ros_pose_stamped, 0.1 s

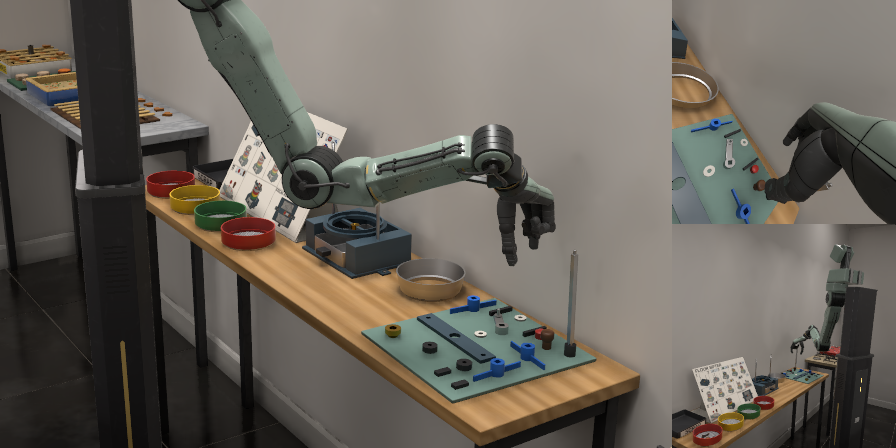R 633 -186 205, 10 -4 -99, 74 67 5, 42, tips 20 13 149, 19 97 150, 8 53 89, -13 49 80. Base. Camera -81 -2009 966, 18 92 -35, 98 -19 0
pose: {position: {x: 0.6329, y: -0.1864, z: 0.2046}, orientation: {x: 0.405, y: 0.913, z: 0.002, w: 0.053}}
gripper: {position: 0.0425}
thumb: {thumb_x: 0.0199, thumb_y: 0.0135, thumb_z: 0.1486}
index: {index_x: 0.0195, index_y: 0.0973, index_z: 0.1500}
middle: {middle_x: 0.0077, middle_y: 0.0528, middle_z: 0.0895}
ring: {ring_x: -0.0131, ring_y: 0.0487, ring_z: 0.0799}
base: {forward: 0.0000, left: 0.0000, turn_left: 0.000}

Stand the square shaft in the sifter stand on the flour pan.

pose: {position: {x: 0.6516, y: -0.2092, z: 0.2235}, orientation: {x: 0.484, y: 0.874, z: 0.012, w: 0.040}}
gripper: {position: 0.0287}
thumb: {thumb_x: 0.0199, thumb_y: 0.0235, thumb_z: 0.1486}
index: {index_x: 0.0195, index_y: 0.0863, index_z: 0.1500}
middle: {middle_x: 0.0077, middle_y: 0.0528, middle_z: 0.0894}
ring: {ring_x: -0.0131, ring_y: 0.0487, ring_z: 0.0798}
base: {forward: 0.0002, left: 0.0000, turn_left: 0.000}
